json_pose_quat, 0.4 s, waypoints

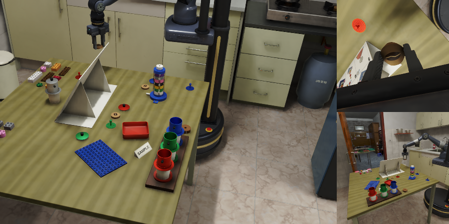R 480 469 958, 0 0 -100, -61 -79 0, 41. Base. Camera -82 2259 1813, 8 -82 -57, -99 -13 5
{"arm": {"position": [0.480, 0.469, 0.958], "rotation": [0.001, -0.947, 0.322, -0.002], "gripper": 0.041}, "base": [0.000, 0.000, 0.000]}

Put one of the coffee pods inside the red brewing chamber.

{"arm": {"position": [0.475, 0.465, 1.006], "rotation": [0.000, -0.993, 0.115, -0.001], "gripper": 0.040}}
